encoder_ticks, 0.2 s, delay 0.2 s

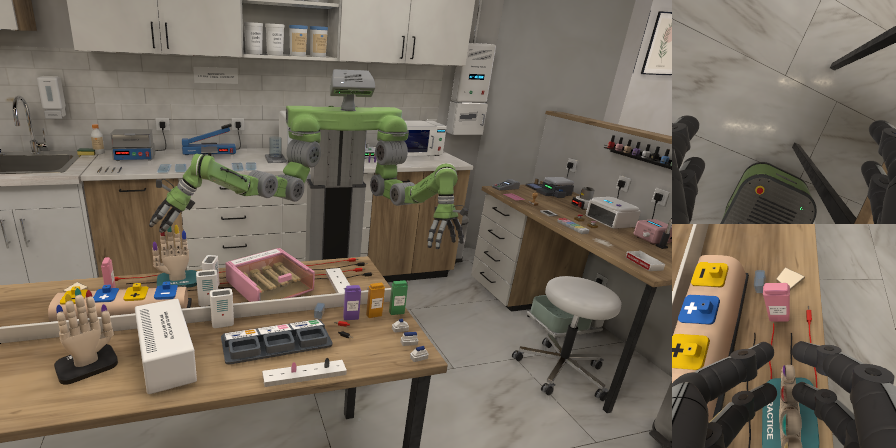R joints 47 37 60 24 11 -107 157, 468 -754 228, 5 -63 -78, -100 -8 -1, 13, tips 19 -15 146, 18 14 147, -18 14 146, -18 -14 146. L joints 12 -12 94 46 124 146 -132, 542 282 141, 27 2 -96, 45 -89 10, 126, tips 18 74 147, 18 -74 147, -18 -74 147, -18 74 147. Torso joints 615. Base. Camera 1972 -502 836, -90 22 -38, 22 97 5
2582,2466,2727,2324,2175,832,3833,13,19,-15,146,18,14,147,-18,14,146,-18,-14,146,2180,1908,3116,2568,3454,3708,550,126,18,74,147,18,-74,147,-18,-74,147,-18,74,147,615,0,0,2048

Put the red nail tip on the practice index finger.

2580,2487,2739,2312,2187,804,3840,17,19,-17,147,18,17,147,-18,17,146,-18,-17,146,2180,1907,3116,2569,3454,3707,550,126,18,74,147,18,-74,147,-18,-74,147,-18,74,147,615,0,0,2048
